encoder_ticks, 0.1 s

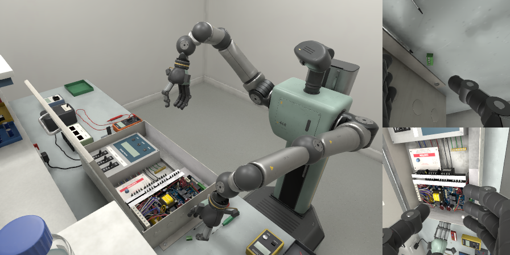R joints 157 38 -131 83 -80 39 -51, 586 -318 348, 39 10 -92, -92 4 -39, 42, tips 0 -30 145, 23 29 147, 0 29 147, -23 29 147. L joints 97 -5 -51 8 -79 -29 -30, 784 56 81, 32 -19 -93, 58 81 3, 69, tips 0 12 144, 23 -73 147, 0 -75 146, -23 -73 146. Torso joints 543. Camera 1138 431 874, -54 -62 -57, -75 66 -1
3834,2478,559,2990,1136,2488,1471,42,0,-30,145,23,29,147,0,29,147,-23,29,147,3151,1992,1464,2134,1146,1717,1706,69,0,12,144,23,-73,147,0,-75,146,-23,-73,146,543

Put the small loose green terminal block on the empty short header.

3834,2477,559,2989,1136,2488,1471,42,0,-31,145,23,29,147,0,29,147,-23,29,147,3161,1979,1427,2107,1144,1753,1708,69,0,12,144,23,-73,147,0,-75,146,-23,-74,146,542
